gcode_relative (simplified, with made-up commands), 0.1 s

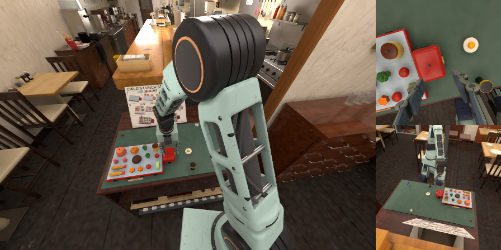R 373 268 114, 0 0 -100, 24 -97 0, 61. Base. Camera 1 142 707, 70 6 -71, 8 -100 0

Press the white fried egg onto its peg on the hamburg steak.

G91 G1 X13.4 Y-18.0 Z-3.1
